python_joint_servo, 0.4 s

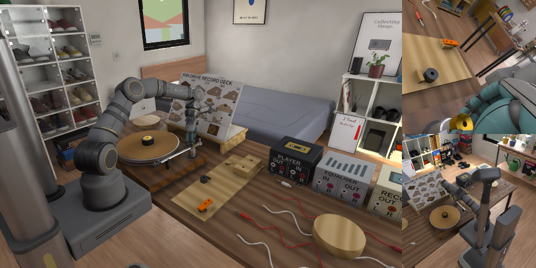R joints -26 50 -37 69 8 101 146, 473 -16 904, 0 0 -100, -90 -43 0, 17, tips 14 24 104, 18 54 105, 3 54 105. Torso joints 501. Base. Camera -203 -683 1417, 66 60 -44, 66 -75 -2
arm.servo_j([-0.462, 0.864, -0.640, 1.212, 0.138, 1.755, 2.551])
arm.gripper.move(0.017)
arm.move_thumb(0.014, 0.024, 0.104)
arm.move_index(0.018, 0.054, 0.105)
arm.move_middle(0.003, 0.054, 0.105)
torso.move(0.501)
base.move(0.000, 0.000, 0.000)

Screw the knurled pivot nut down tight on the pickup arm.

arm.servo_j([-0.528, 0.805, -0.632, 1.310, 0.017, 1.638, 2.393])
arm.gripper.move(0.019)
arm.move_thumb(0.014, 0.023, 0.104)
arm.move_index(0.017, 0.055, 0.105)
arm.move_middle(0.003, 0.055, 0.105)
